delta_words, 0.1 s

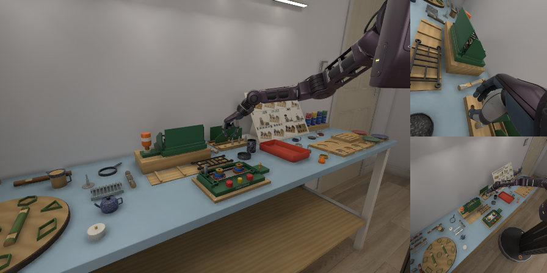R 118 267 903, 0 100 0, -96 0 27, 22, tips 12 22 104, 20 57 105, 5 57 106, -9 34 55, -18 33 50. Base. Camera 355, 0 29 96, 100 1 0

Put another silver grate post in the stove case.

R right 20 down 4 away 50 tipaway 0 open 1t500499500i500500500m500500500r500500500l500500500 B500500500
